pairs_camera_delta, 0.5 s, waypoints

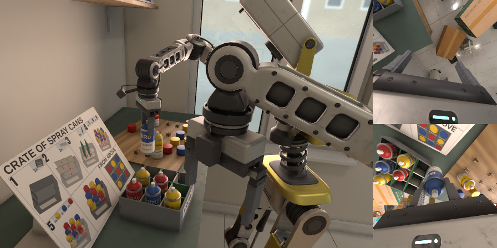R -134 19 860, -6 92 39, -49 -36 79, 46. L 49 116 402, -6 92 38, 68 32 -66, 110. Base. Camera 566, 6 -92 -38

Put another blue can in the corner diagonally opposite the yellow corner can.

R: position x=+16 y=+10 z=-54 rotation rx=-0.5 ry=-0.4 rz=-0.3 grip=-12 | L: position x=+0 y=+0 z=+0 | base forward=+0 left=+0 turn_left=+0.0
